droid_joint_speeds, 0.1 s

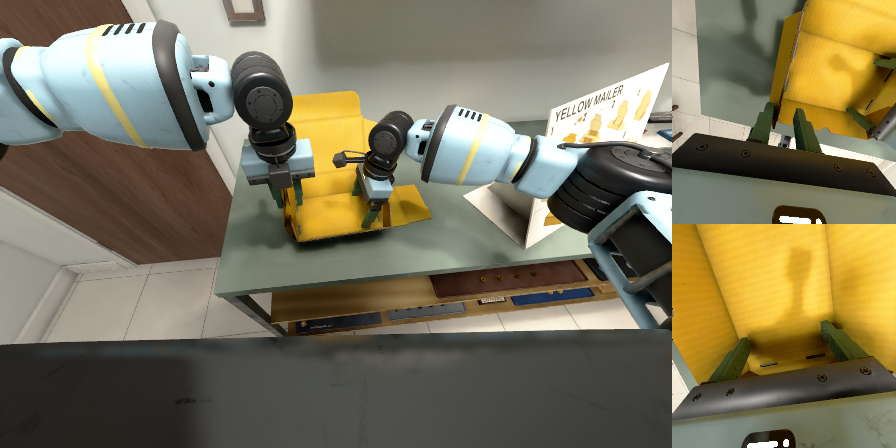R joints 107 24 -92 83 90 -75 -41, 545 -75 16, -3 19 -98, 99 16 0, 98. L joints 129 26 -102 101 100 -81 83, 480 86 124, 0 0 -100, 17 -99 0, 28. Torso joints 415. Base. Head -1 55. Camera 178 -2 471, 57 -1 -82, -2 -100 0

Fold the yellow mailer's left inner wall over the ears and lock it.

[0.01, -0.02, 0.00, 0.01, -0.01, -0.01, 0.03, 0.11, 0.07, 0.57, 0.08, 0.44, -0.07, 0.06, -0.10, 0.74, 0.000, 0.000, 0.000, 0.00, 0.00, 0.00]
